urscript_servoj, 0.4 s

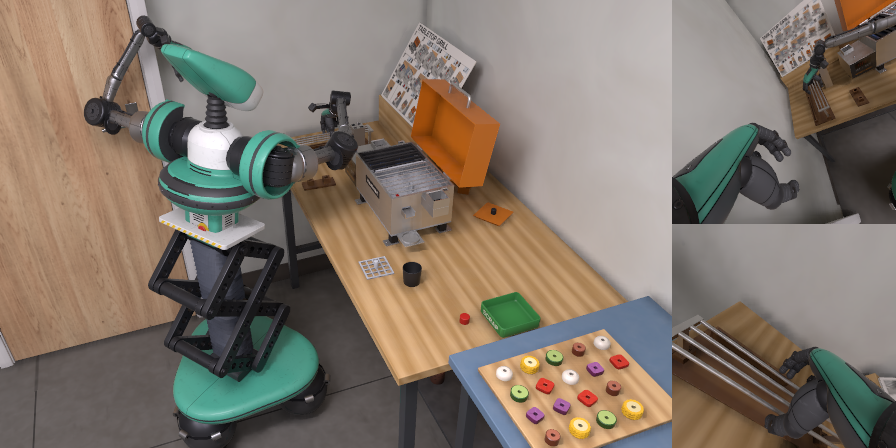R joints 83 10 -63 54 73 -62 -18, 665 32 100, 0 0 -100, 59 81 0, 62, tips 15 8 125, 24 85 126, 7 85 125, -10 40 66, -21 39 59. L joints 134 99 -67 121 113 -104 11, 305 367 402, 0 0 -100, -94 34 0, 35, tips 15 -22 124, 24 -72 126, 6 -72 125, -10 -41 66, -22 -39 60. Torso joints 204. Base. Camera -1128 -1292 1265, 66 48 -58, 57 -82 -4
servoj([1.4420, 0.1678, -1.1049, 0.9415, 1.2691, -1.0881, -0.3069]) # right
rq_move(91) # right
set_thumb([0.015, 0.008, 0.125]) # right
set_index([0.024, 0.085, 0.126]) # right
set_middle([0.007, 0.085, 0.125]) # right
set_ring([-0.010, 0.040, 0.066]) # right
set_little([-0.021, 0.039, 0.059]) # right
servoj([2.3379, 1.7345, -1.1627, 2.1092, 1.9753, -1.8096, 0.1885]) # left
rq_move(161) # left
set_thumb([0.015, -0.022, 0.124]) # left
set_index([0.024, -0.072, 0.126]) # left
set_middle([0.006, -0.072, 0.125]) # left
set_ring([-0.010, -0.041, 0.066]) # left
set_little([-0.022, -0.039, 0.060]) # left
set_torso([0.204])
set_base([0.000, 0.000, 0.0000])

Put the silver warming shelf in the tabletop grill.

rq_move(127) # right
set_thumb([0.015, 0.015, 0.125]) # right
set_index([0.024, 0.077, 0.126]) # right
set_middle([0.007, 0.076, 0.125]) # right
set_thumb([0.015, -0.021, 0.124]) # left
set_little([-0.021, -0.039, 0.060]) # left
set_base([0.000, 0.000, -0.0001])
